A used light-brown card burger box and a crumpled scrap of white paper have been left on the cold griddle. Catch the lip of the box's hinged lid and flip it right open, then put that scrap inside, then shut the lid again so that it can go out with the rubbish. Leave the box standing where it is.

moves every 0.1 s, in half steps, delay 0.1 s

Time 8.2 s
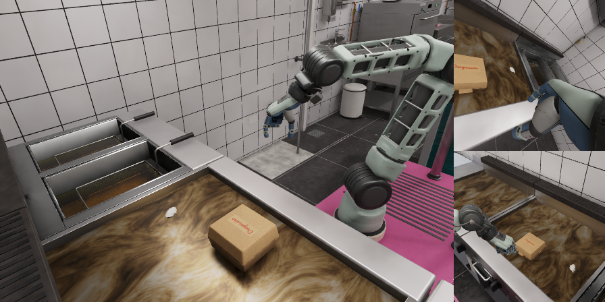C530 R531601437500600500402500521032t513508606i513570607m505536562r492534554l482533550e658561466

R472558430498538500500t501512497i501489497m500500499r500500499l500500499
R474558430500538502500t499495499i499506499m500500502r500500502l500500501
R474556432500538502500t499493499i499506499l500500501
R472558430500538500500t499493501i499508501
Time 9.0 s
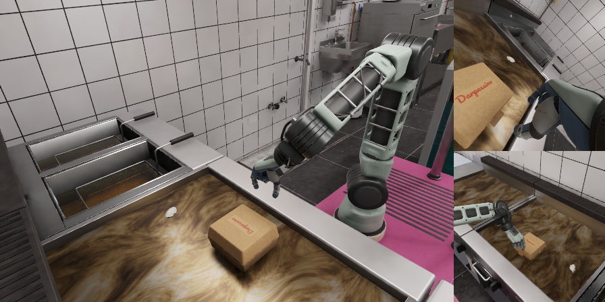C530 R519627407500600500428500569030t512510604i513569605m505537562r492534556l482533550e618554458

R494516478500512500500
hold
hold
R502496500
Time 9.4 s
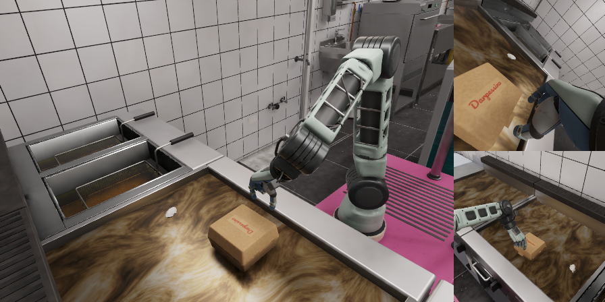C530 R517630403500600500433500574032t512508605i512570605m505537562r492534556l482533550e601555463

R502498500
R502502502t500501500i500499500
R502516504t500503500i500497500m500500499r500500499l500500499
R503534506498498500500t500501500i501500500m499500500r500501500l500500501
R503552506t500504500i500497500m500500499r500500499l500500499e475504508
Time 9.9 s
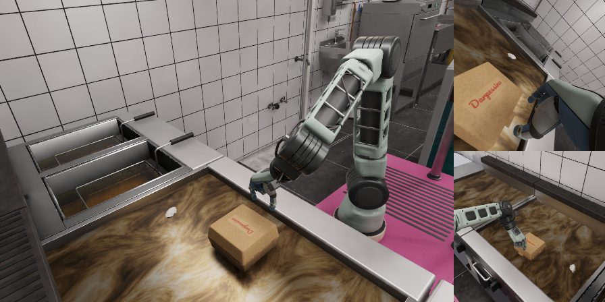C530 R517631404500600500433500574031t512509605i512569605m505537562r492534555l482533550e601555463

R500560504500498502500t500501500i500499500m500500501r500500501l500500501
R500556502t500503500i500497500m500500499r500500499l500500499
R502544500t500499500i500501500m500500501r500500501l500500501
R502532500t500499500i500501500
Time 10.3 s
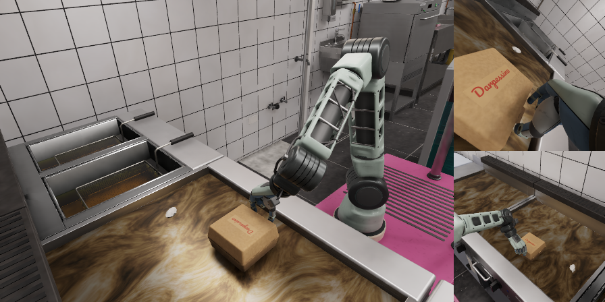C530 R517644404499600500432500573027t512512605i513567605m505537562r492534555l482533550e594556464

R502522502
R502510502
hold
hold
